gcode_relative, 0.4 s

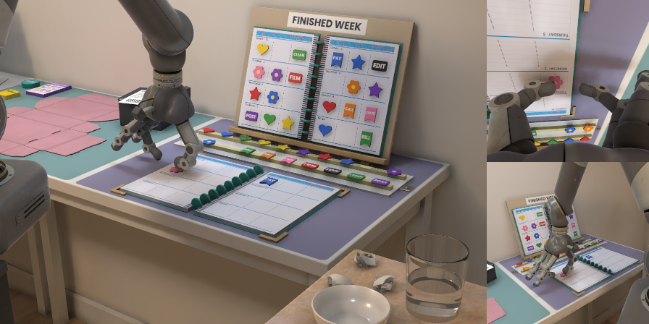R 480 -198 24, 6 8 -100, 42 90 10, 39, tips 0 -33 158, 30 122 159, 0 30 160, -30 122 160. Base. Camera -916 -667 589, 91 20 -36, 21 -98 -2

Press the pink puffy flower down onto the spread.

G91 G1 X1.3 Y2.9 Z-12.9 A0.6 B0.5 C0.1 S38.9
M100 (thumb) 0.0 0.9 -0.2
M100 (index) 0.0 1.1 -1.2
M100 (ring) 0.0 1.3 -1.4
